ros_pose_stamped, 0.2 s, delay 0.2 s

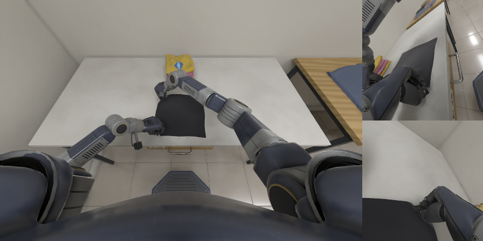R 608 120 815, 0 1 -100, 53 85 1, 0, tips 15 43 124, 22 51 126, 2 46 125, -13 47 122, -28 49 109. L 366 125 812, 4 -6 -100, -53 85 -7, 0, tips 17 -48 118, 21 -60 123, 4 -56 122, -13 -60 122, -28 -62 109. Base. Head 0 60. Camera 98 1 1415, 50 0 -87, 0 -100 0
right_pose: {position: {x: 0.6079, y: 0.1203, z: 0.8151}, orientation: {x: 0.278, y: 0.961, z: 0.004, w: 0.001}}
right_gripper: {position: 0.0000}
right_thumb: {thumb_x: 0.0154, thumb_y: 0.0434, thumb_z: 0.1240}
right_index: {index_x: 0.0223, index_y: 0.0511, index_z: 0.1259}
right_middle: {middle_x: 0.0024, middle_y: 0.0464, middle_z: 0.1248}
right_ring: {ring_x: -0.0127, ring_y: 0.0471, ring_z: 0.1215}
right_little: {little_x: -0.0280, little_y: 0.0494, little_z: 0.1095}
left_pose: {position: {x: 0.3663, y: 0.1248, z: 0.8125}, orientation: {x: -0.275, y: 0.961, z: -0.034, w: 0.011}}
left_gripper: {position: 0.0000}
left_thumb: {thumb_x: 0.0168, thumb_y: -0.0481, thumb_z: 0.1183}
left_index: {index_x: 0.0206, index_y: -0.0600, index_z: 0.1234}
left_middle: {middle_x: 0.0040, middle_y: -0.0559, middle_z: 0.1220}
left_ring: {ring_x: -0.0127, ring_y: -0.0601, ring_z: 0.1218}
left_little: {little_x: -0.0279, little_y: -0.0621, little_z: 0.1093}
base: {forward: 0.0000, left: 0.0000, turn_left: 0.000}
head: {pan: -0.002, tilt: 1.048}

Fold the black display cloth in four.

right_pose: {position: {x: 0.6075, y: 0.1196, z: 0.8106}, orientation: {x: 0.277, y: 0.961, z: 0.001, w: 0.001}}
right_thumb: {thumb_x: 0.0195, thumb_y: 0.0768, thumb_z: 0.1060}
right_index: {index_x: 0.0182, index_y: 0.0280, index_z: 0.1146}
right_middle: {middle_x: 0.0045, middle_y: 0.0394, middle_z: 0.1205}
right_ring: {ring_x: -0.0126, ring_y: 0.0478, ring_z: 0.1216}
right_little: {little_x: -0.0275, little_y: 0.0502, little_z: 0.1094}
left_pose: {position: {x: 0.3684, y: 0.1225, z: 0.8083}, orientation: {x: -0.275, y: 0.960, z: -0.042, w: 0.014}}
left_thumb: {thumb_x: 0.0185, thumb_y: -0.0658, thumb_z: 0.1094}
left_index: {index_x: 0.0200, index_y: -0.0440, index_z: 0.1187}
left_middle: {middle_x: 0.0049, middle_y: -0.0507, middle_z: 0.1210}
left_ring: {ring_x: -0.0127, ring_y: -0.0549, ring_z: 0.1218}
left_little: {little_x: -0.0280, little_y: -0.0569, little_z: 0.1093}
head: {pan: 0.000, tilt: 1.046}
